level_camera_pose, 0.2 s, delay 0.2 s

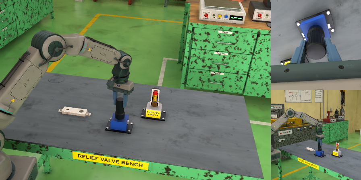R -31 814 1254, 0 100 0, -91 0 41, 38. Camera 955, 2 51 86, 100 -5 0
R492703564500600500409500541038

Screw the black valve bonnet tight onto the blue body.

R492703564500600500475500597000
